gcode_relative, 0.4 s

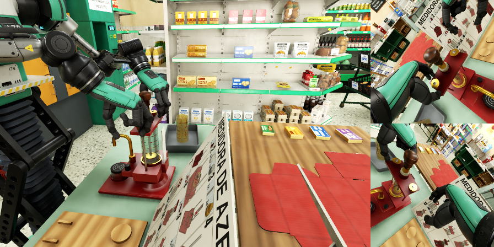R 480 -139 1030, 0 1 -100, 88 48 1, 44, tips 15 17 124, 24 76 125, 6 77 125, -10 40 66, -22 39 60. L 480 59 1008, 0 0 -100, -88 47 0, 42, tips 18 -18 124, 22 -76 125, 6 -74 124, -10 -41 60, -21 -39 54. Camera 691 -558 1255, -16 90 -41, 99 17 -1

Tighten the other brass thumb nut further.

T1 G91 G1 X0.0 Y0.0 Z0.0 A0.0 B0.0 C0.0 S44.4
T2 G91 G1 X-0.1 Y-0.3 Z-0.5 A0.0 B0.0 C14.3 S40.3
T2 M100 (thumb) 1.4 -4.1 0.0
T2 M100 (index) 0.1 1.5 -0.2
T2 M100 (middle) 0.7 5.4 0.1
T2 M100 (ring) 0.1 -0.1 1.0
T2 M100 (little) 1.0 0.1 1.5
